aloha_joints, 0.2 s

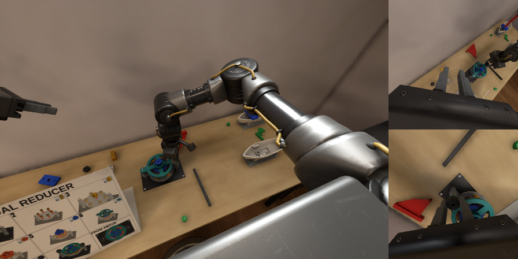R joints 87 9 -109 92 -71 -4 115, 494 -77 110, 0 0 -100, -85 53 -1, 28. L joints 94 52 -68 103 -74 6 -84, 598 252 415, 41 -49 -77, -77 -64 0, 23. Torso joints 819. Base. Camera 124 -27 713, 62 -23 -75, -35 -94 0
[1.645, 0.904, -1.189, 1.805, -1.288, 0.107, -1.473, 0.21, 1.513, 0.159, -1.894, 1.612, -1.245, -0.076, 2.005, 0.26, 0.819, 0.000, 0.000, 0.000]

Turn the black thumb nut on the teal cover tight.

[1.642, 0.903, -1.190, 1.804, -1.286, 0.105, -1.475, 0.21, 1.489, 0.168, -1.865, 1.605, -1.264, -0.096, 2.513, 0.00, 0.821, 0.000, 0.000, 0.000]
